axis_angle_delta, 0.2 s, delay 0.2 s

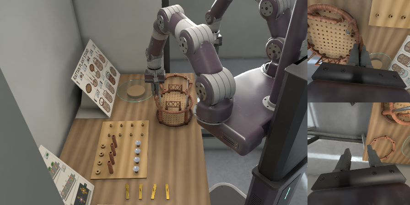R 453 -225 249, 0 0 -100, 39 92 0, 46. L 500 107 160, 1 1 -100, 70 71 1, 9. Base. Camera -406 760 1010, 63 -45 -63, -61 -79 -5

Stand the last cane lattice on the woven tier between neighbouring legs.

right position: 0.0 0.0 0.0
left position: -0.5 -2.8 0.7; rotation: -0.75 0.43 -0.50 0.9; gripper: 0.0
base: 0.0 0.0 0.0
